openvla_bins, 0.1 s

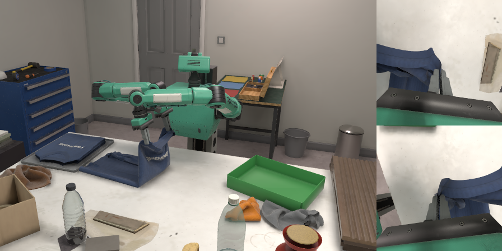R -101 13 1795, 26 94 22, -43 31 -85, 4. L -190 73 1625, 20 95 26, -42 32 -85, 4. Base. Camera 1687, 2 -94 -35

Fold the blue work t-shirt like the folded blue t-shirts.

121 120 128 127 129 126 2 121 120 129 127 129 126 5 128 128 128
